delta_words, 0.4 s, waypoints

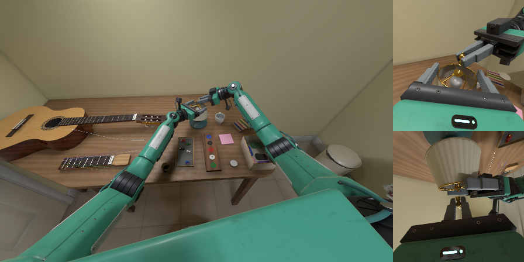R 21 488 681, -87 45 19, -21 0 -98, 14. L 12 522 679, 67 9 73, 74 -1 -68, 95. Camera 672, 0 74 67, 100 0 0

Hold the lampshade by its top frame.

R left 1 down 2 tipaway 0 close 4 L down 1 tipaway 0 close 6
